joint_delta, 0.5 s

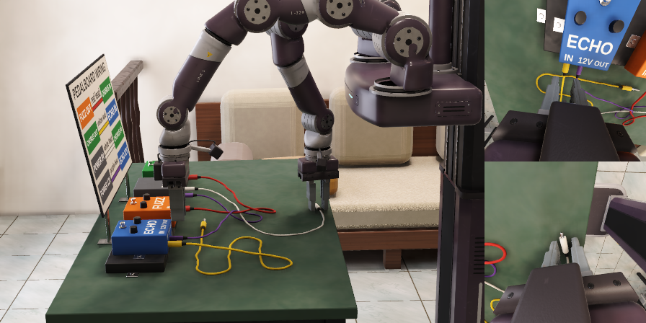R joints -35 58 42 108 -1 -28 113, 217 -78 14, 0 1 -100, -98 -22 0, 24. L joints 5 61 18 67 -1 34 -4, 541 232 113, 0 1 -100, 0 -100 -1, 24. Torso joints 847. Base. Camera 353 1849 703, 3 -96 -28, -100 -2 -3

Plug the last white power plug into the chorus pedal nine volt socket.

R501501499498500502499476 L501492498504500509499500 B500500500
